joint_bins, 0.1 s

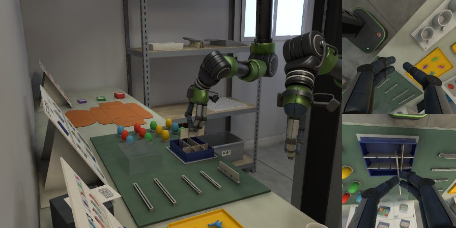R joints -25 -12 114 -39 -98 -73, 419 -140 915, 25 10 -96, -13 99 7, 0, tips 0 -7 145, 12 7 146, -12 7 146. L joints 6 -19 131 -21 -78 -148, 378 290 981, 0 -1 -100, 77 64 0, 16, tips 0 17 146, 12 -16 146, -12 -16 146. Torso joints 736. Base. Camera 905 803 1266, -38 -88 -27, -92 40 -2

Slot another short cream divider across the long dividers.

127 128 125 127 129 131 0 128 128 128 128 128 128 128 128 128 128 128 128 128 128 128 31 128 128 128 128 128 128 128 128 128 128 128 128 128
